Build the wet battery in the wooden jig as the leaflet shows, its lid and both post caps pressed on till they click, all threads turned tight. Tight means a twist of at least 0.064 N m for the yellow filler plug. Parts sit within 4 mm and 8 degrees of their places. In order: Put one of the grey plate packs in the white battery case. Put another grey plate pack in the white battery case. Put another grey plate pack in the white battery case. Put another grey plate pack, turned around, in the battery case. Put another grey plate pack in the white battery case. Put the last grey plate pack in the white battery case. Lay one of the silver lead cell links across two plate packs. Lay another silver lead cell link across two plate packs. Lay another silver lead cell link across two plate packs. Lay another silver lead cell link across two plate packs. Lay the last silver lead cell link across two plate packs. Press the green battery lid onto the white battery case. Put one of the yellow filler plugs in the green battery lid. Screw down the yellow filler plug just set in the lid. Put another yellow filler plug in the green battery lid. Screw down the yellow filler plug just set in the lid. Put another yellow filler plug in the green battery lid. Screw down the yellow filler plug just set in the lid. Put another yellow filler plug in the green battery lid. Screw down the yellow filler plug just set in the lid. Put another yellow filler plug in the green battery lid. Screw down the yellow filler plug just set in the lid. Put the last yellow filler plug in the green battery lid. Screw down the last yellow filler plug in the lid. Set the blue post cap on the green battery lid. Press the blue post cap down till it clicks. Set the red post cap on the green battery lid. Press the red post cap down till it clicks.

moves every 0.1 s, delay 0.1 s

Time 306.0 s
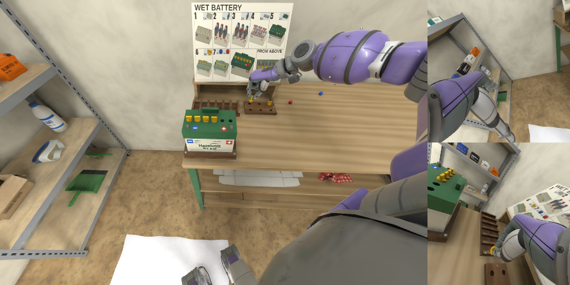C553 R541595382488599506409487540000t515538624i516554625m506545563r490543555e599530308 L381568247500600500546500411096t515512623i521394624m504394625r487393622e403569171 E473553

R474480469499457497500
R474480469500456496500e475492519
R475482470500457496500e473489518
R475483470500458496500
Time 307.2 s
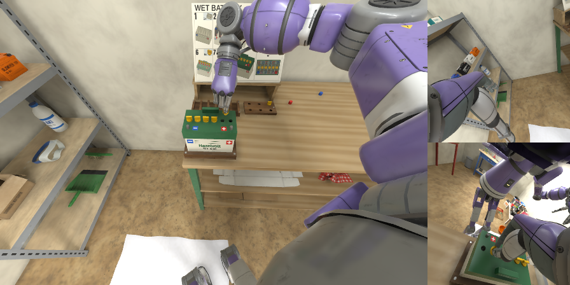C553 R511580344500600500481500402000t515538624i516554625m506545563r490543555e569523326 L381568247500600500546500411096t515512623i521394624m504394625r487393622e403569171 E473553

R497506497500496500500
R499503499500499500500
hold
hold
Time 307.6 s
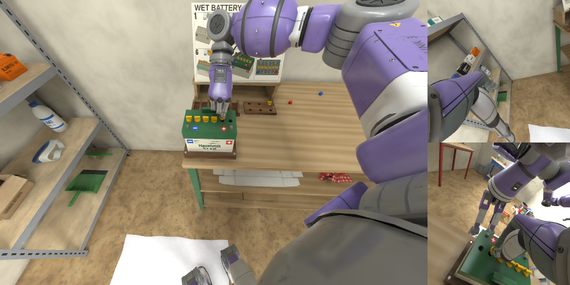C553 R509583342500600500490500400000t515538624i516554625m506545563r490543555e566523326 L381568247500600500546500411096t515512623i521394624m504394625r487393622e403569171 E473553

hold
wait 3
R501502500500498500500
R501504501500496500500
R500506501
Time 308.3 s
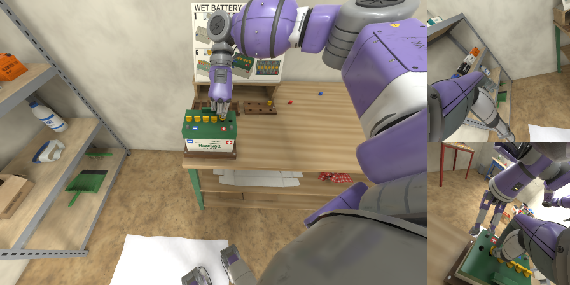C553 R509583342500600500492500400000t515538624i516554625m506545563r490543555e566523326 L381568247500600500546500411096t515512623i521394624m504394625r487393622e403569171 E473553

R500506501
R500506501
R500505502500499500500
R500503501
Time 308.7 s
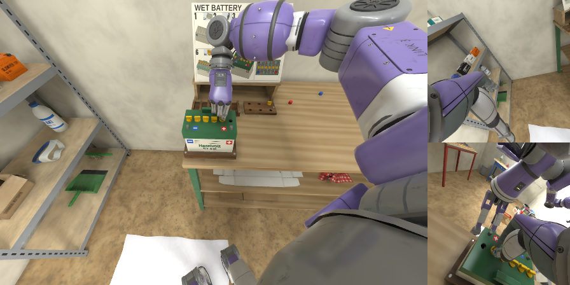C553 R509586342500600500494500400000t515538624i516554625m506545563r490543555e565525327 L381568248500600500546500411096t515512623i521394624m504394625r487393622e403569171 E473553

hold
hold
R501501500500514500500
R501500500500529500500
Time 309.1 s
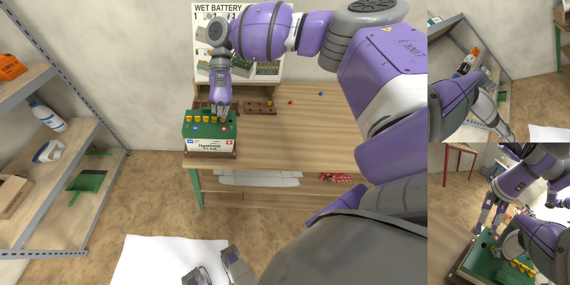C553 R509586342500600500492500400000t515538624i516554625m506545563r490543555e565525327 L381568247500600500546500411096t515512623i521394624m504394625r487393622e403569171 E473553

R501500500500543500500e535499488
R500501500500554500500
R500501501500560500500
R501501501500560500500e546498474
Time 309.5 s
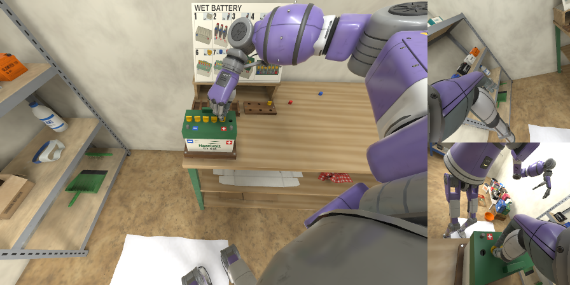C553 R509586342501600500432501427000t514539624i517554625m506545563r490543555e578525322 L381568248500600500546500411096t515512623i521394624m504394625r487393622e403569171 E473553

R501501501500556501500
R501501501500551501500
R501501501500547501500
R501501501501543501500
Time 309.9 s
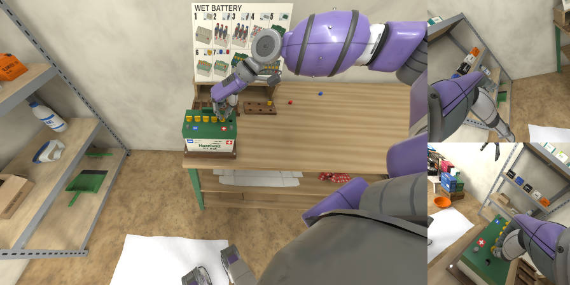C553 R509586343501600500400501498000t514539624i517555625m506545563r490543555e595525312 L381568248500600500546500411096t515512623i521394624m504394625r487393622e403569171 E473553

R501501500501540500500
R501501500500540500500
R501501501500541500500
R501501501500542501500t504511496
